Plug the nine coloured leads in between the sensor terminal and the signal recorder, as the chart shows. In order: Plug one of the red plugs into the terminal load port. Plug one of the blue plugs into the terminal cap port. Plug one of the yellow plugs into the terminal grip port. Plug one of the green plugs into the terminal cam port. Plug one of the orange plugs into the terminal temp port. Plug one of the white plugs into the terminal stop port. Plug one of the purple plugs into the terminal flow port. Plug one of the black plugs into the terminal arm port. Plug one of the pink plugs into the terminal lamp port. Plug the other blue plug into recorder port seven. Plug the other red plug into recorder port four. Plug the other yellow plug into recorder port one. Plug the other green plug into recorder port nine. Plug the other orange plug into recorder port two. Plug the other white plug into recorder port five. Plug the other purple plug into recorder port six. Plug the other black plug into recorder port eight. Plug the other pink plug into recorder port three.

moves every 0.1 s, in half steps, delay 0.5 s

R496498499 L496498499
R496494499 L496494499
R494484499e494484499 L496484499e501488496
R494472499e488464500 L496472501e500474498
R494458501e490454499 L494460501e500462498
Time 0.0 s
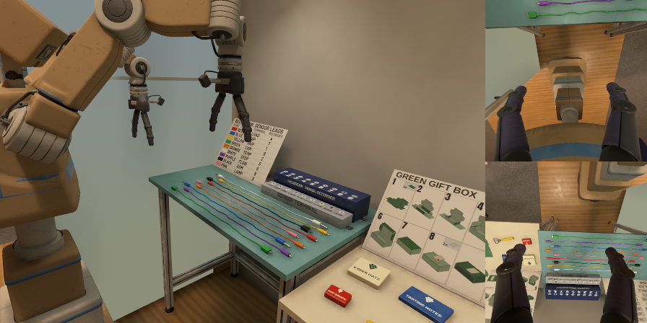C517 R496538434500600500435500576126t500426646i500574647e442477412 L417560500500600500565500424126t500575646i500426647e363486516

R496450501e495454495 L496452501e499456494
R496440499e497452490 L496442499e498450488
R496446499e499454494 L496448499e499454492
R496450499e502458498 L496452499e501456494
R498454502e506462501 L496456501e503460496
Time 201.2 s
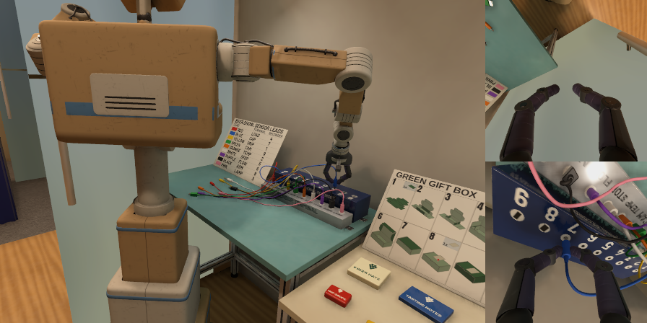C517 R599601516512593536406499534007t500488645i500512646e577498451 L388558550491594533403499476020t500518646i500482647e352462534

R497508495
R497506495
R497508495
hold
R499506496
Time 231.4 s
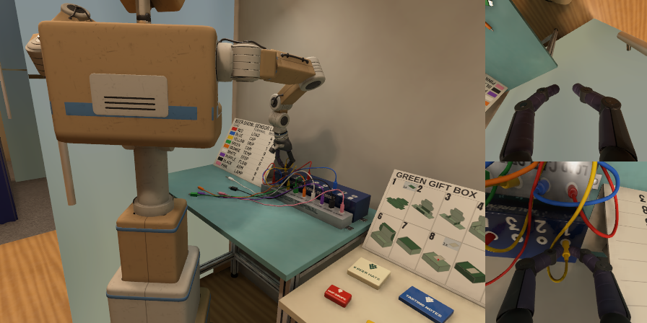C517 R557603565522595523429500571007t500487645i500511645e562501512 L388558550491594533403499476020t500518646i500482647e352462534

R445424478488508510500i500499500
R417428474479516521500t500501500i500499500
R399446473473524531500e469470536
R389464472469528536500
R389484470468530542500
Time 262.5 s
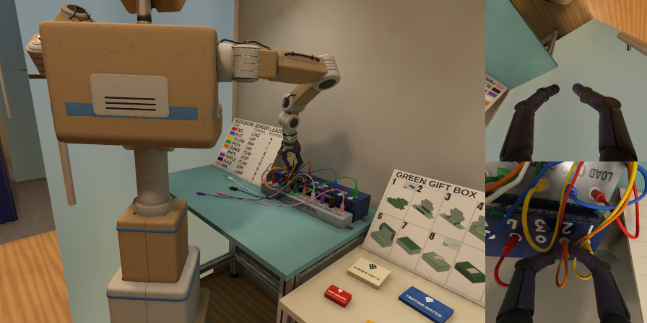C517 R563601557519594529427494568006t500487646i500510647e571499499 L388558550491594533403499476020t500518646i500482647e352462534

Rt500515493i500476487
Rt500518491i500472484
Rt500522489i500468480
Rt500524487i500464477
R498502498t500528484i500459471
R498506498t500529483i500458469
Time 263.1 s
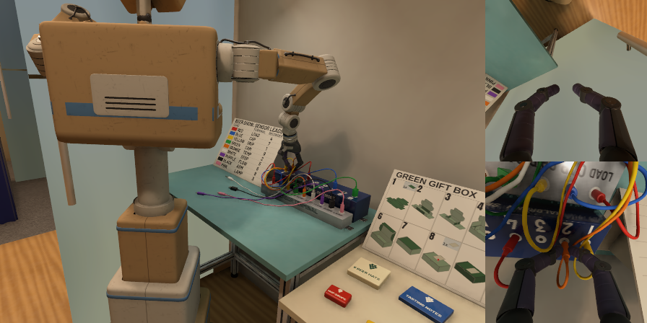C517 R563601557519594529427494568005t500488645i500510647e571499499 L388558550491594533403499476020t500519646i500482647e352462534

R498506498
R498506498
R500508498
R500508498
hold
R499506496
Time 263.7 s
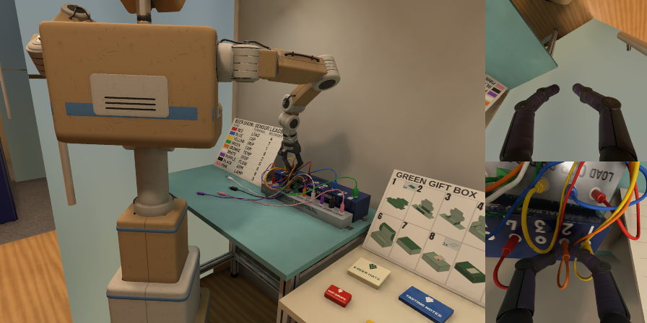C517 R563602557519594529427494568005t500488645i500510646e570500500 L388558550491594533403499476020t500518646i500482647e352462534

R499508496
hold
R500508498
R506502503500500500500t500520488i500468477
R506504503t500517491i500472482
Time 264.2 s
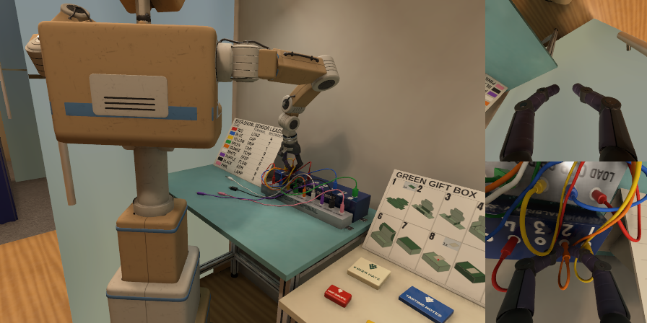C517 R563603557519594529427494568004t500489644i500510646e570500500 L388558550491594533403499476020t500518646i500482647e352462534

Rt500497502i500497500
Rt500498502
Rt500497501i500499500
Rt500510495i500481490
Rt500521488i500468477
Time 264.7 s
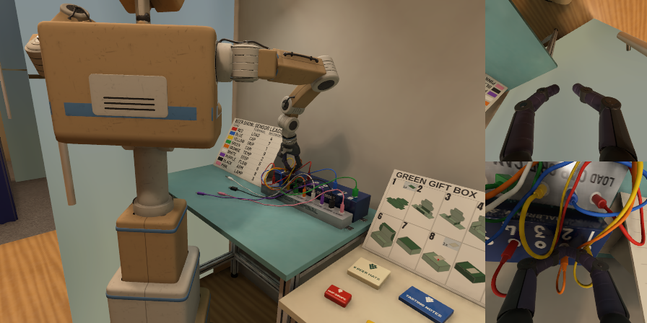C517 R562604556518594528427494568000t500494642i500504644e570501500 L388558550491594533403499476020t500518646i500482647e352462534

Rt500525485i500462471
hold
R500498498500500500500
hold
Rt500524485
hold
Rt500522486i500465473
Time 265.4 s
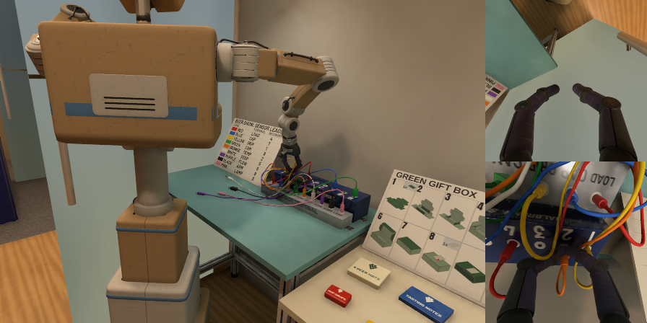C517 R562604556518594528427494568000t500492644i500504645e570501500 L388558550491594533403499476020t500518646i500482647e352462534

R504498503t500512493i500479486
R505498505t500497500i500501498
Rt500490503i500513502
R506496503502502498500t500490503i500513502
Rt500491503i500512503
Rt500495501
R496496497t500499500i500502500
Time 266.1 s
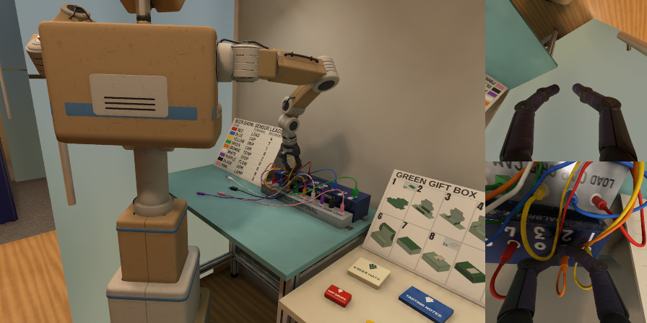C517 R562604556518594528427494568000t500492643i500504644e570501500 L388558550491594533403499476020t500518646i500482647e352462534

hold
Re498508502
R500492500
R509480505i500500501
R513476508
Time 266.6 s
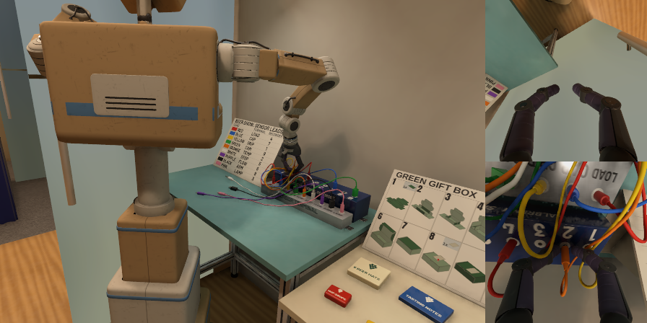C517 R563604557518594528427494568019t500481646i500517647e570501500 L388558550491594533403499476020t500518646i500482647e352462534

R507484505
hold
hold
hold
hold
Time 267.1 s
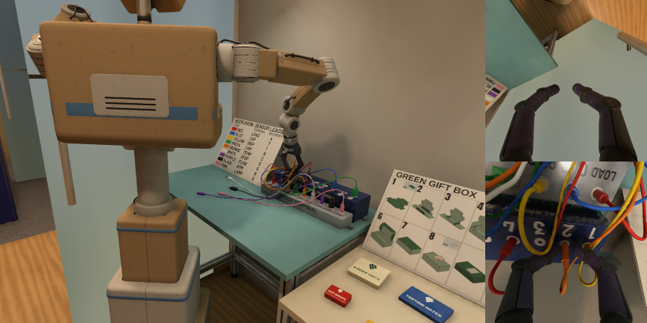C517 R565602558518594529427494568018t500482646i500517646e571500499 L388558550491594533403499476020t500518646i500482647e352462534

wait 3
Rt500505500i500494500
R499498496
Rt500505500i500494500
Rt500505500
Rt500503499i500495498
Rt500506498i500489496
hold
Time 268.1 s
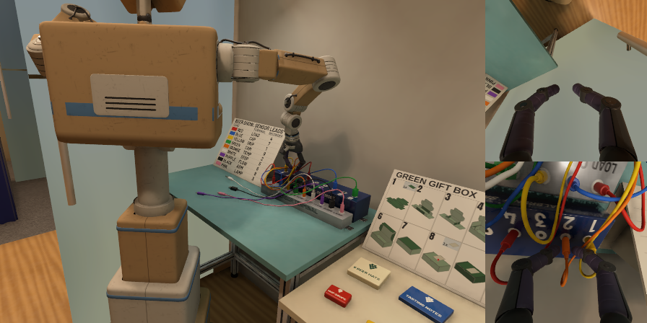C517 R565601558518594529427494568013t500485646i500514647e571500499 L388558550491594533403499476020t500518646i500482647e352462534

Rt500506498i500489496
R498498498
hold
Ri500489496
Rt500507497i500488495
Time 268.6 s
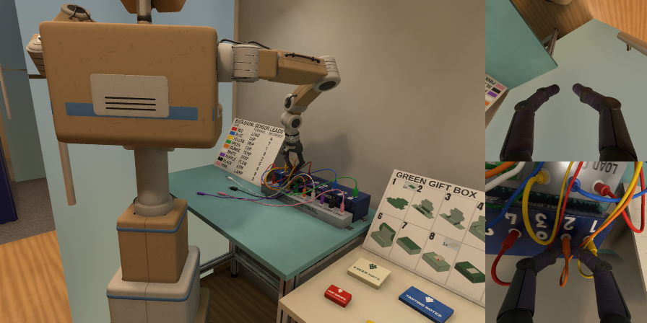C517 R565602558518594529427494568007t500488646i500512647e571500499 L388558550491594533403499476020t500518646i500482647e352462534

hold
Ri500489495
R502498498t500502498i500495497
R504496501500500498500t500497500i500502499
Rt500495500i500506500
R498496498t500495500
R495496493t500497500i500505500
R493496493i500502500
hold
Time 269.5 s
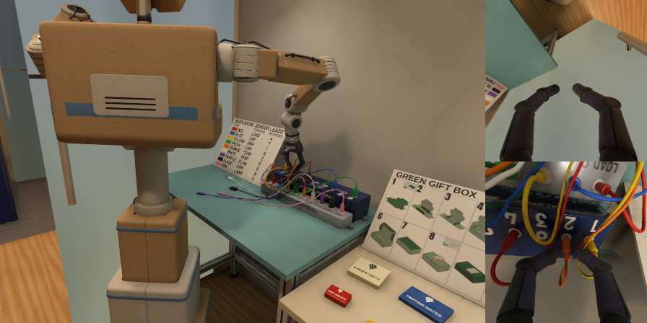C517 R566602558519594528427494568008t500487646i500512646e571501499 L388558550491594533403499476020t500518646i500482647e352462534

R496496497
hold
hold
Rt500504500i500496500
hold
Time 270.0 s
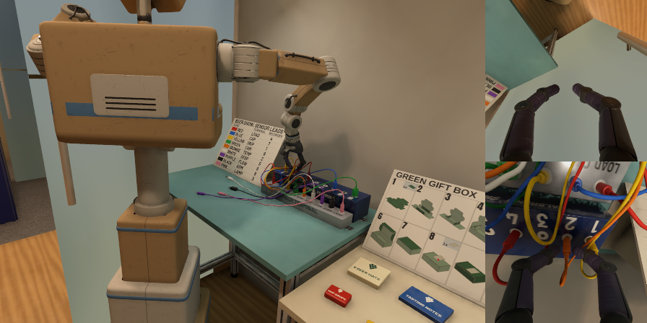C517 R566602558519594529427494568018t500483646i500517646e571501499 L388558550491594533403499476020t500518646i500482647e352462534

Rt500504500i500495500
Rt500504500i500495500
Rt500504500i500495500
Rt500503499i500495498
Rt500506498i500491497
R498498498i500490496
Rt500506498
Rt500506498
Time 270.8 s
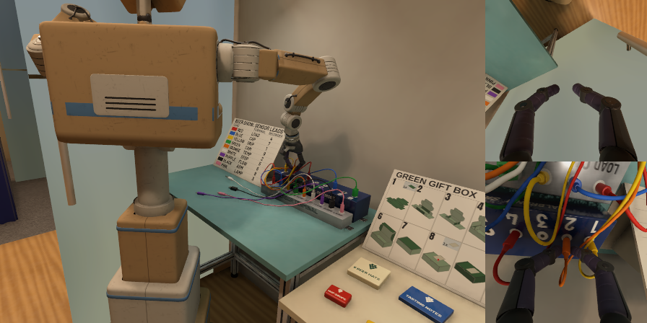C517 R566602558519594529427494568008t500487646i500512647e571500499 L388558550491594533403499476020t500518646i500482647e352462534

hold
Ri500490496
hold
R498498498t500507497
Ri500489496
hold
Rt500507497i500488495
Ri500489496
R502498498t500502498i500494497
R504498501t500497500i500502499
R502496498t500494500i500505500
Rt500494501i500505500
R495494495i500504500
Rt500499500i500502500
hold
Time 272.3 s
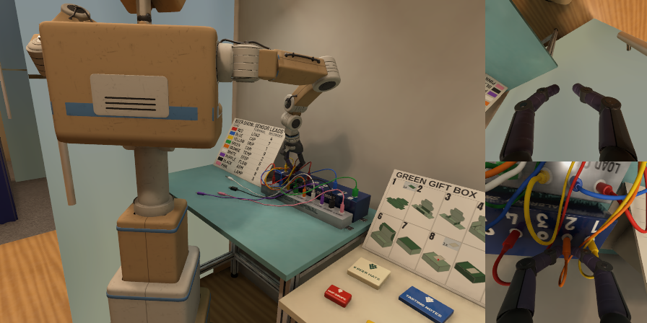C517 R566602558519594529427494568008t500488645i500513646e571501499 L388558550491594533403499476020t500518646i500482647e352462534

R496496497i500500501
hold
Ri500499500
Rt500504500i500494499
R498498498
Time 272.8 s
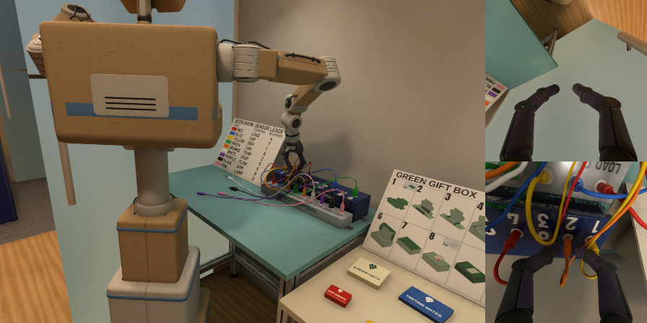C517 R566602557519594529427494568018t500482646i500517647e571501498 L388558550491594533403499476020t500518646i500482647e352462534

Rt500504500i500495500
R498498498500500498500t500504500i500501500
Rt500504500i500501500
Rt500502500
Rt500502499i500493498
Rt500502498i500492497
hold
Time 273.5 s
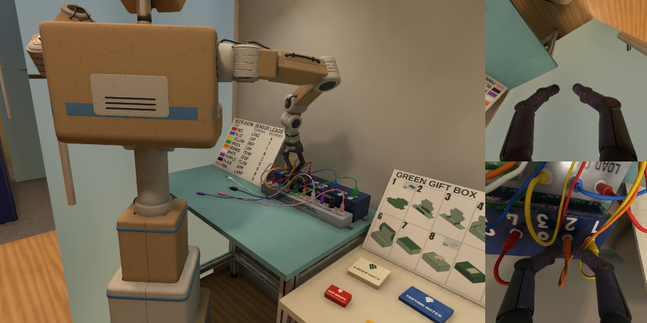C517 R566602558520594529427494568010t500487646i500514647e571501499 L388558550491594533403499476020t500518646i500482647e352462534

Rt500503499i500493498
hold
Ri500493498
hold
hold
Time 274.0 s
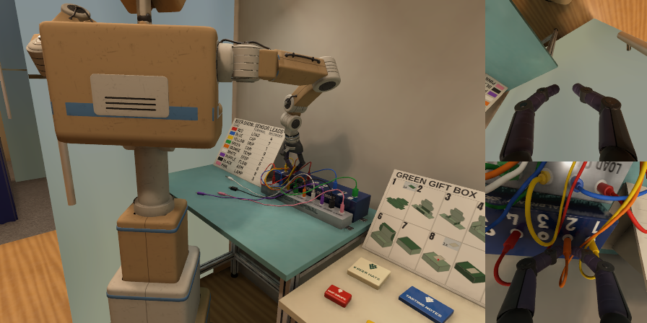C517 R566602557520594529427495568008t500488645i500513646e571501499 L388558550491594533403499476020t500518646i500482647e352462534

R500498498
R504498501t500500499i500497498
Rt500496500i500502500
R500496498t500494500i500504500
R495494495t500495501i500505501
R493494493i500505501
Ri500502500
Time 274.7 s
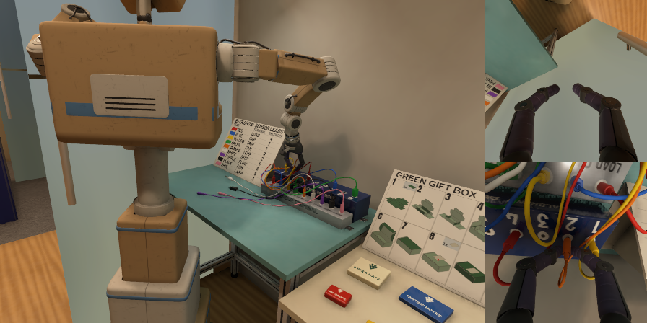C517 R566602558520594529427495568007t500489646i500512646e571501499 L388558550491594533403499476020t500518646i500482647e352462534

hold
hold
Rt500505500i500495500
R498498498i500496500
Rt500505500i500496500
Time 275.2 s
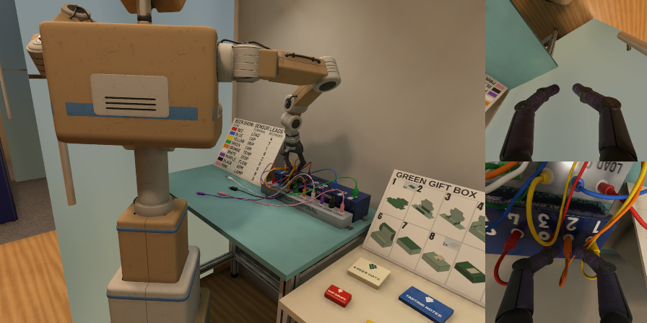C517 R566602557520594529427495568018t500483646i500517647e571501498 L388558550491594533403499476020t500518646i500482647e352462534

Rt500505500i500501500
Rt500505500i500501500
Rt500501500i500499500
Rt500503498i500492498
Rt500503498
hold
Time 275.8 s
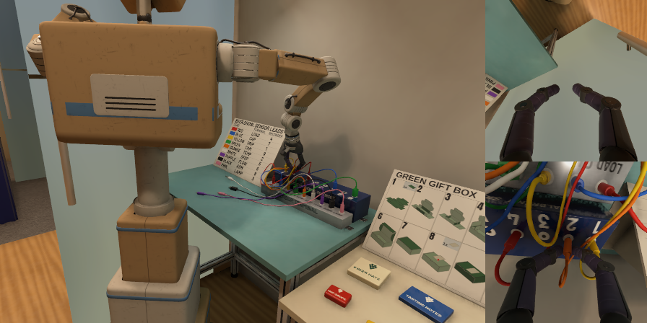C517 R566602557520594529427495568009t500489646i500515647e571501498 L388558550491594533403499476020t500518646i500482647e352462534

hold
hold
R498498498
hold
hold
R500498500497500495500t500505498i500491497
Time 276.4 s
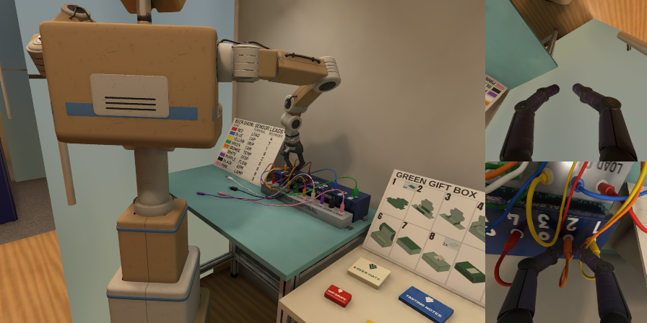C517 R566602557520594529427495568007t500490646i500514647e571501498 L388558550491594533403499476020t500518646i500482647e352462534

R502500502491500491500t500509496i500485494
R497500504490500488500t500513494i500479490
R496500501490500488500t500511495i500481491
R494498501487500490500t500513493i500479489
R494498501489502490500t500516491i500476486
R494496499493502493500t500495502i500500502
hold
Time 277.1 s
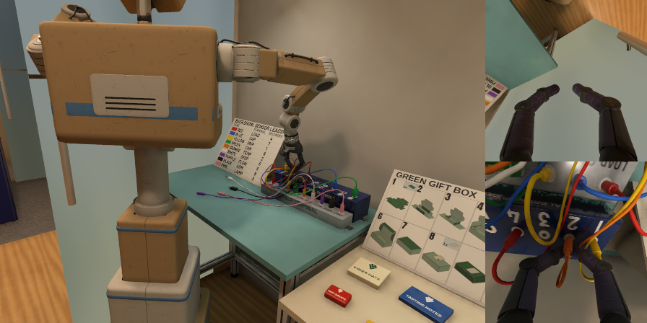C517 R567603558525594524427502568000t500495644i500507644e568501503 L388558550491594533403499476020t500518646i500482647e352462534

Ri500499502
R498498498i500497501
Rt500494500i500508500
R498496498t500491500i500514499
Rt500493500i500515499
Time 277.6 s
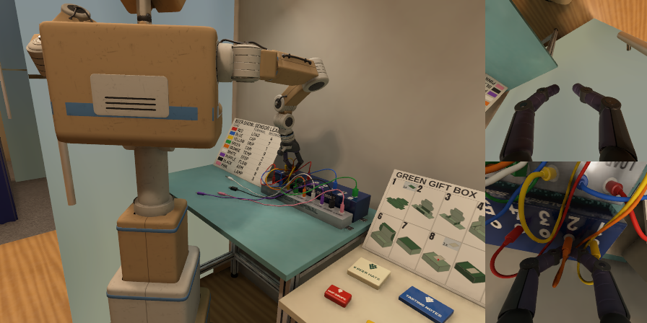C517 R566603559531594517428511568000t500491646i500507646e564502510 L388558550491594533403499476020t500518646i500482647e352462534

Ri500513500
Ri500510501
R496494501
R494492501i500508502
R492492499503500505500
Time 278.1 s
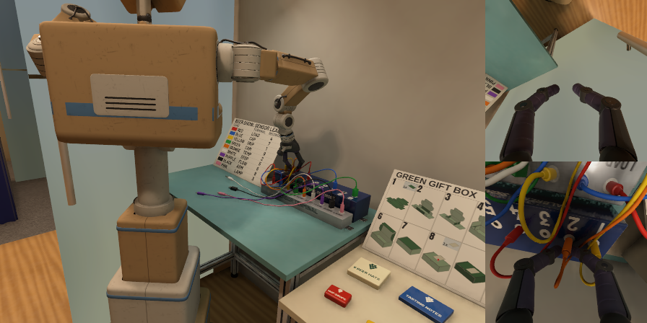C517 R566603558531594517428512568015t500483646i500514645e564502510 L388558550491594533403499476020t500518646i500482647e352462534

R490492497507500507500i500507502
R491492495507498507500i500506502
R491494495507498507500
R491494493507500509500i500503501
R493494493507502509500i500501501
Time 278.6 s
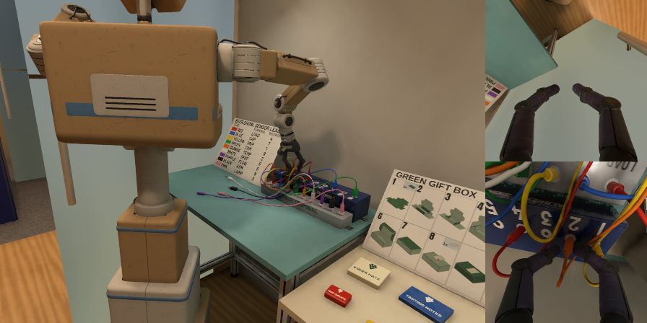C517 R566603558530594517428510569020t500482646i500519646e565501509 L388558550491594533403499476020t500518646i500482647e352462534

Ri500498500
R497496495i500495499
Ri500495499
hold
hold
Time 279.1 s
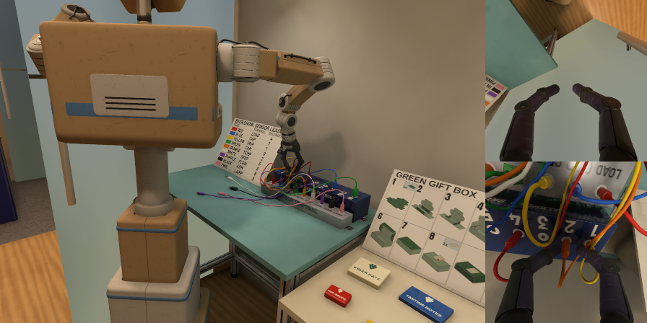C517 R564602557523595523428500569024t500482646i500523647e569501503 L388558550491594533403499476020t500518646i500482647e352462534

R501498496t500504500i500495500
R501500494
Rt500504500i500495500
Rt500504500i500495500
R500496498t500504500i500499500
Rt500502499i500496498
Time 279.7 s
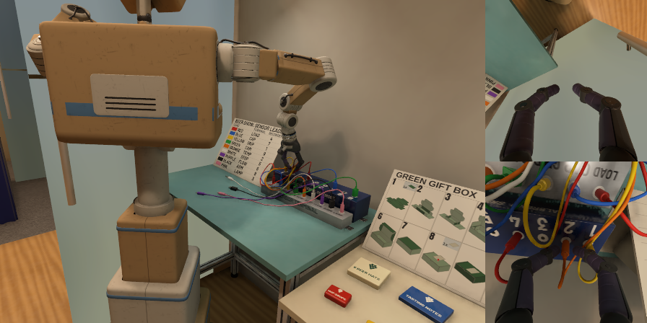C517 R564602557522595524428500569019t500482646i500518647e569501502 L388558550491594533403499476020t500518646i500482647e352462534

Rt500506497i500490496
Rt500509496i500485494
Ri500485494
hold
Rt500512495i500481492
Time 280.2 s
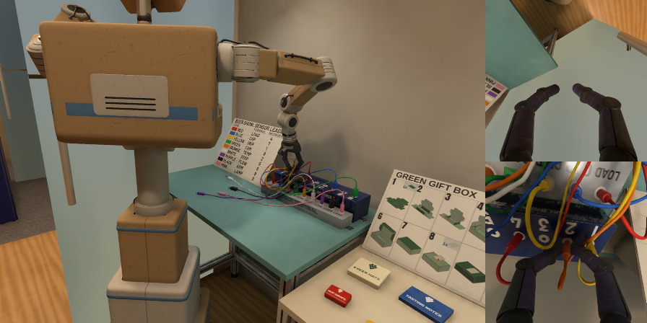C517 R565602556522595524428500569010t500488646i500514647e569501502 L388558550491594533403499476020t500518646i500482647e352462534

R496496497t500521490i500469483
Rt500529482i500458471
R496496499t500529482i500458470
Ri500458470
R498496500
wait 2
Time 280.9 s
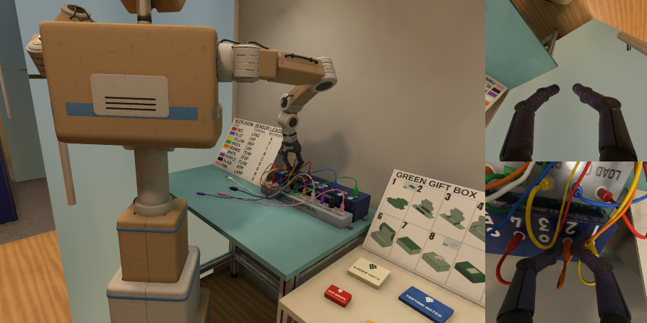C517 R564602556522595524428500569006t500489645i500512646e569501502 L388558550491594533403499476020t500518646i500482647e352462534

R496498497
R498504498
R498508498
R499512496
hold
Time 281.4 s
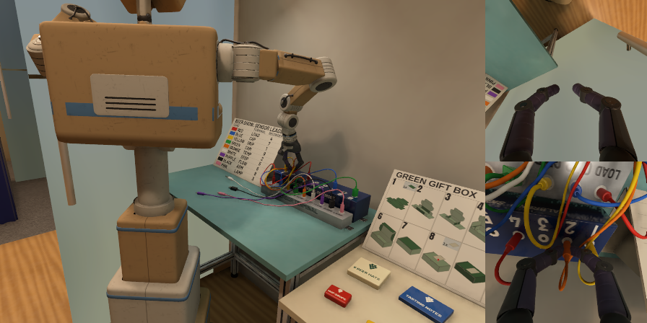C517 R564602557522595524428500569005t500490645i500512646e569501502 L388558550491594533403499476020t500518646i500482647e352462534

hold
R499508496
hold
R499506496
R499506496
